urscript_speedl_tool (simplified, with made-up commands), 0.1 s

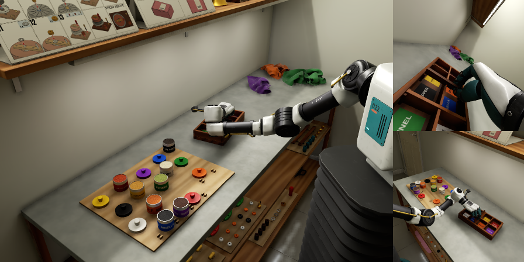R 128 722 1384, 21 87 45, 38 -50 78, 1, tips 15 38 124, 24 54 126, 7 54 125, -10 42 56, -22 41 51. Base. Camera 792, -1 50 87, 100 1 0

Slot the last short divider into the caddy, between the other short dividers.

speedl(in_tool([-0.005, -0.007, 0.002, 0.22, 0.01, 0.01]), a=5)
rq_move(255)
set_thumb([0.000, 0.000, 0.000])
set_index([-0.006, -0.015, -0.007])
set_middle([0.000, 0.000, 0.000])
set_ring([0.000, 0.000, 0.000])
set_little([0.000, 0.000, 0.000])
set_base([0.000, 0.000, 0.00])
